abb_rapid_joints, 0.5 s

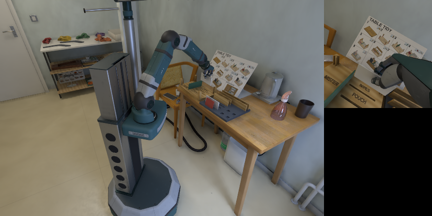R joints -61 30 95 11 22, 358 591 896, -12 25 -96, 73 68 9, 0, tips 16 39 124, 24 54 125, 7 54 125. Torso joints 499. Base. Camera 378 -752 1475, -23 80 -56, 96 27 -2
MoveAbsJ [-61.0,30.5,94.6,10.6,22.3], vmax, fine, tool0;
g_MoveTo 0.5;
Set_thumb [15.6,38.7,124.2];
Set_index [24.3,54.4,125.0];
Set_middle [6.8,53.8,125.5];
Set_torso [498.9];
Set_base [0.0,0.0,0.0];

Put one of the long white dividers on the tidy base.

MoveAbsJ [-61.4,33.5,95.4,6.7,22.6], vmax, fine, tool0;
g_MoveTo 0.0;
Set_thumb [17.4,49.5,120.3];
Set_index [23.1,49.7,123.2];
Set_middle [5.9,47.9,122.5];
Set_base [-0.1,0.0,0.0];
